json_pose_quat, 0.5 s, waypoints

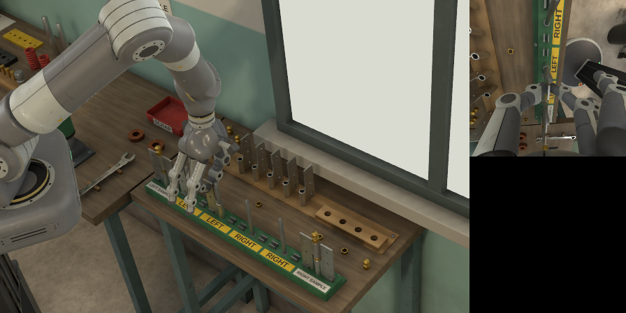R 448 112 127, -9 -6 -99, -85 -51 11, 0, tips 0 -11 175, 30 94 176, 0 10 178, -30 94 176. Camera 301 -1243 1365, 12 75 -65, 95 -28 -14
{"arm": {"position": [0.448, 0.112, 0.127], "rotation": [0.048, 0.869, -0.492, -0.023], "gripper": 0.000, "thumb": [0.000, -0.011, 0.175], "index": [0.030, 0.094, 0.176], "middle": [0.000, 0.010, 0.178], "ring": [-0.030, 0.094, 0.176]}}

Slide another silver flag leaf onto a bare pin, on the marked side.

{"arm": {"rotation": [0.048, 0.869, -0.493, -0.023], "gripper": 0.015, "thumb": [0.000, -0.020, 0.175], "index": [0.030, 0.109, 0.168], "middle": [0.000, 0.019, 0.178], "ring": [-0.030, 0.110, 0.168]}}
